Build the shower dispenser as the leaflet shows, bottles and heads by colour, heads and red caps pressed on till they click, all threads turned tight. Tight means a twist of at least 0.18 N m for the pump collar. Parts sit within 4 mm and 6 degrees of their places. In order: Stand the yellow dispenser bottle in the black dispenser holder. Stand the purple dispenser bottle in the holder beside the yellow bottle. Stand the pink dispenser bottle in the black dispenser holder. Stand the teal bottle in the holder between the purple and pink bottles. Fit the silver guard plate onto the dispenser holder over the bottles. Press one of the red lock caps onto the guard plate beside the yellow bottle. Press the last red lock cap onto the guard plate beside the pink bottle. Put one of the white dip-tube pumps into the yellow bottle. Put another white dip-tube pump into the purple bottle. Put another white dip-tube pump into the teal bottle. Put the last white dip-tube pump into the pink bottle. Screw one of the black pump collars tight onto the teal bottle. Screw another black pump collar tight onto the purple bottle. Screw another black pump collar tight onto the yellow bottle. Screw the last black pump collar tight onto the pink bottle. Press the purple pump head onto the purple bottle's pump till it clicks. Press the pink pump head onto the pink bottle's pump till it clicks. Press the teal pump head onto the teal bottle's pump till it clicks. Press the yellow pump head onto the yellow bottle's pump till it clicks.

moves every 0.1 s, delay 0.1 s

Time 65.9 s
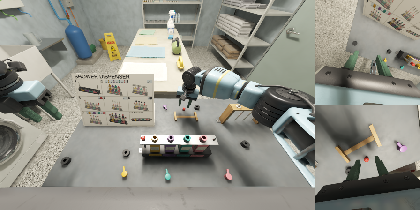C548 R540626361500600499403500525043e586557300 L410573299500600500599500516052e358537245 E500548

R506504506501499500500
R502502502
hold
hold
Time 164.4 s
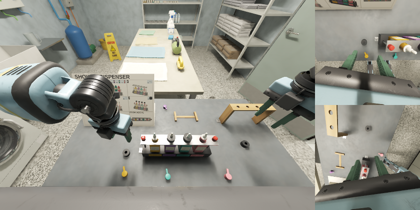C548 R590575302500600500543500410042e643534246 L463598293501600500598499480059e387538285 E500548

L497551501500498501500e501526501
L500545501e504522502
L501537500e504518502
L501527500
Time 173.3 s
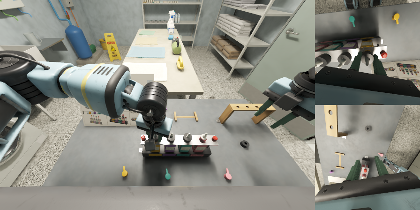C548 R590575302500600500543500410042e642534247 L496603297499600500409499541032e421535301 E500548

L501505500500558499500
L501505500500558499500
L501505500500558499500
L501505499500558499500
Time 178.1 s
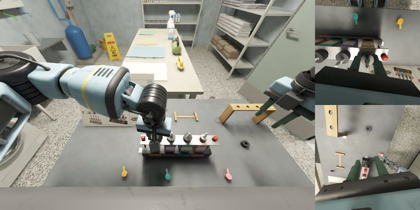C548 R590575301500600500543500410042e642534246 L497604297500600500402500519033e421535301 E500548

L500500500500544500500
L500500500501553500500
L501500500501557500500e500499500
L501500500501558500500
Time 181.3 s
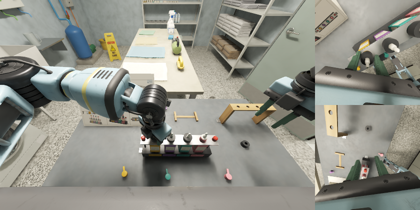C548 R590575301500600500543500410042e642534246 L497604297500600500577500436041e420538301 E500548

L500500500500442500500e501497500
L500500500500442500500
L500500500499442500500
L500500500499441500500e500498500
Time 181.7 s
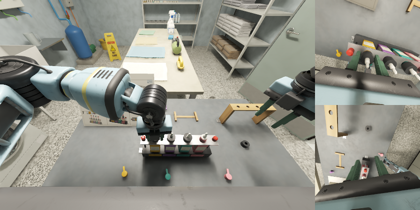C548 R590575301500600500543500410042e642534246 L497604297500600500598500518041e421537301 E500548

L500500500500441500500
L500500500500442500500
L500500500500442500500
L500500500500442500500e500498500
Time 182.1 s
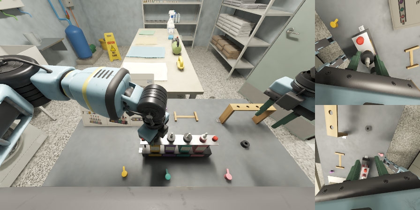C548 R590575301500600500543500410042e642534246 L497604297500600500548500587041e421537301 E500548

L500500500499442499500
L500500500499442499500
L500500500500442500500e501497500
L500500500500442500500
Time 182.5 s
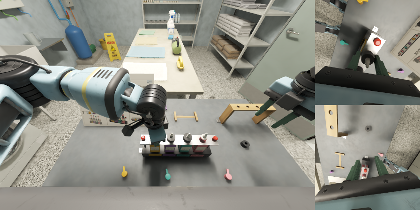C548 R590575301500600500543500410042e642534246 L497604297500600500463500593041e420537301 E500548

L500500500499444500500
L500500500499451500500
L500500500500462500494e501496500
L500500500500479500500
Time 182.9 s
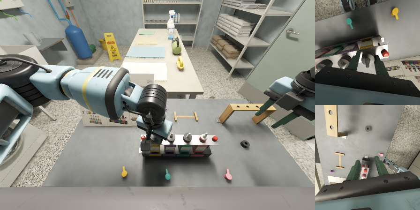C548 R590575301500600500543500410042e642534246 L497604297500600500407500536041e421537301 E500548

L500500500500494500494
L500500500500499500494
hold
hold
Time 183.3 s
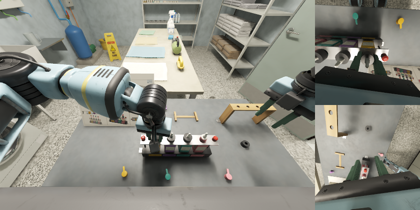C548 R590575301500600500543500410042e642534246 L497604297500600500402500518033e421535300 E500548

L500500499500503500494
L500500499500515500500
L500500500500530500500
L500500500500544500500
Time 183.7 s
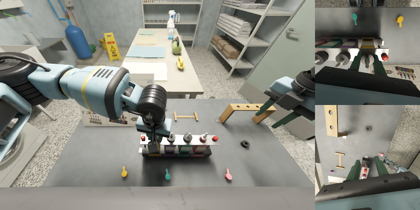C548 R590575301500600500543500410042e642534246 L497604297500600500404500527033e421536300 E500548

L500500500500553500500
L500500500501557500500e501499500
L500500500501558500500
L501500500501558500500
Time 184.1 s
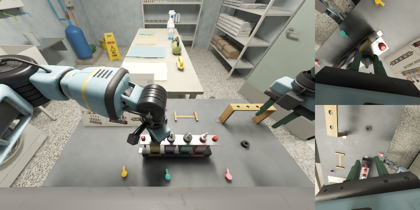C548 R590575301500600500543500410042e642534246 L497604297500600500449500586033e421536300 E500548

L501500500501558500500
L501500500501558500500e500499500
L500500501501559500500
L500500501501559499500
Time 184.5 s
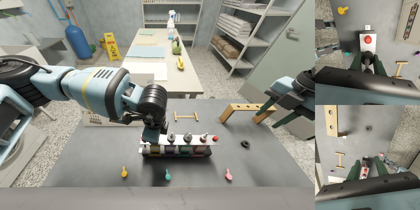C548 R590574301500600500543500410042e642534246 L497604297499600500533500594033e421537301 E500548

L500500501500558499500e499500499
L501500500501558500500
L501500500501558499500
L501500500501559499500
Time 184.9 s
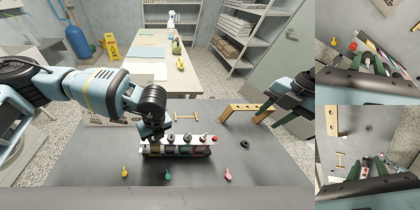C548 R590575302500600500543500410042e643534246 L497605297499600500594501534033e421538301 E500548

L501500500501559499500
L501500500500558499500e499499500
L501500500500556499500
L501500500500549499500
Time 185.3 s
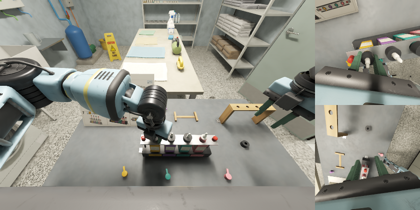C548 R590575302500600500543500410042e642534246 L496605297499600500586501449033e421538301 E500548

L501500499500539499500
L501500499500524499500
L501500499500509500504
hold
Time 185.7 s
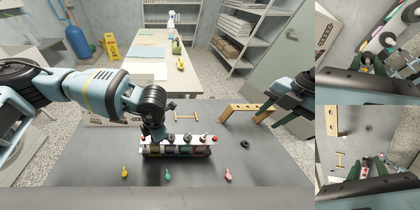C548 R590575301500600500543500410042e642534246 L496605297500600500547500412034e420538301 E500548

hold
hold
hold
L501500499500501500510
L501500499500501500509
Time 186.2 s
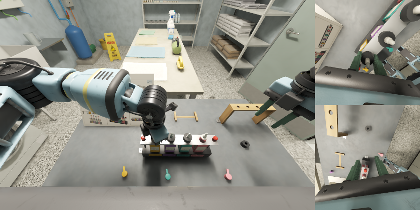C548 R590575301500600500543500410042e642534246 L497605297500600500545500411033e421538301 E500548

hold
hold
R502504501 L499495500
R505512501 L499485500
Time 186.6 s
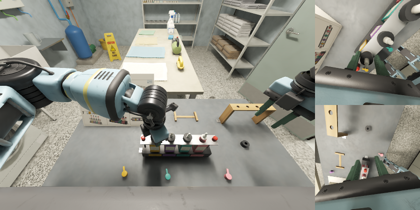C548 R590575301500600500543500410042e642534246 L497605297500600500545500410042e421538301 E500548

R510523502500499500505 L499472500
R516534503500498500500 L498459500500499500500e495474496
R519542504500497500504 L485457501500494500500
R521548504501497500500 L464468501499485500500
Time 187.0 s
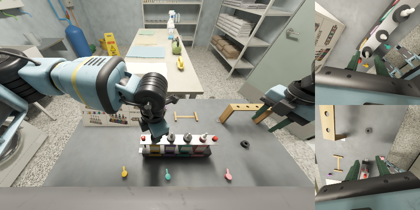C548 R594585302500600499545500411047e644537243 L496593297500600500545500411042e420531300 E500548

R522550504501497500503 L448480502499478500500
R522550504500497499500 L441488503500475500500e443493474
R522548504500497499503 L440491503500475500500
R520544504 L440492503500475500500
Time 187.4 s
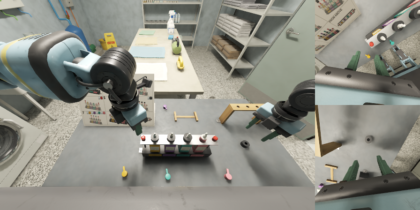C548 R604607304500600500549500413054e645543239 L476583298500600500569500428042e399526291 E500548

R517537503500498500500 L440493503499474500500
R514529502500498500500 L440493503499474501500e453503457
R510522502501499500503 L439492502500475501500e457505454
R507514501 L440492502500475501500e462508453
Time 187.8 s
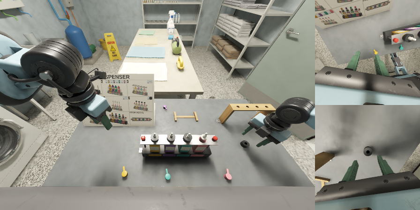C548 R611623306500600499552499414057e645546240 L449579298501600500592499460042e376527273 E500548

R503507501500499500500 L442492503500475500500e469510455
R501503500 L445493503500477500500e476511459
L452494503500480501500e483507466
L462495502499484501500
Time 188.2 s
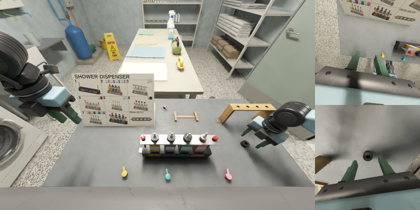C548 R613627306500600500553500415060e645546240 L424575299501600500600499496042e362532253 E500548

L472496501500488501500
L482498501500492500500
L490499501500496500500
hold
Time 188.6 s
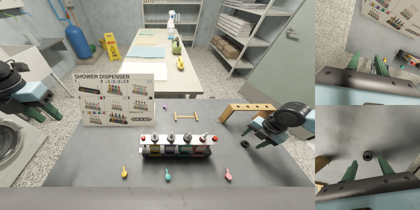C548 R613627306500600500553500415060e645546240 L411574299501600500599499516042e359534244 E500548

hold
hold
L500500500
R500501500500500500496
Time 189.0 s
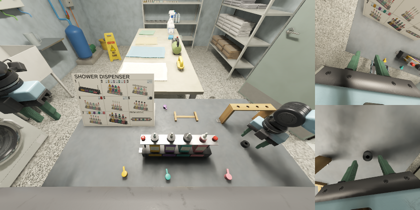C548 R613627306500600500553500415060e645546240 L410574299500600500599500517042e358534244 E500548

R500508500
R500515500500500500494
R500520500
R500521500
